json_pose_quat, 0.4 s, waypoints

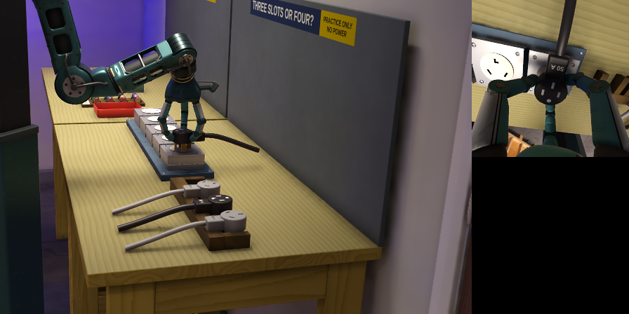R 347 -221 103, 1 -1 -100, -89 -45 -1, 46, tips 0 -31 152, 27 16 152, -27 16 152. Base. Camera -1113 -1110 568, 86 43 -29, 46 -89 5
{"arm": {"position": [0.347, -0.221, 0.103], "rotation": [0.001, 0.851, -0.525, 0.009], "gripper": 0.046, "thumb": [0.000, -0.031, 0.152], "index": [0.027, 0.016, 0.152], "middle": [-0.027, 0.016, 0.152]}, "base": [0.000, 0.000, 0.000]}

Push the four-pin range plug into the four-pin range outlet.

{"arm": {"position": [0.347, -0.221, 0.098], "rotation": [0.002, 0.851, -0.525, 0.011], "gripper": 0.031, "thumb": [0.000, 0.001, 0.136], "index": [-0.014, -0.004, 0.125], "middle": [0.014, -0.004, 0.126]}}
